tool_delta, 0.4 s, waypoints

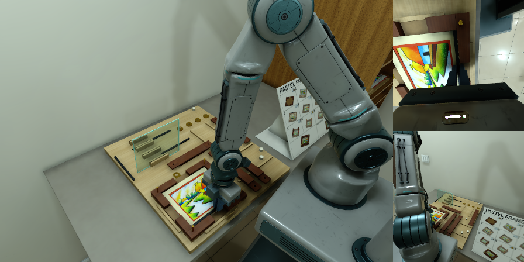R 96 682 471, 0 100 -1, 65 -1 -76, 6. Base. Camera 731, 3 63 77, 100 -4 0

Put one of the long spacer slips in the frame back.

R500501501500500499514
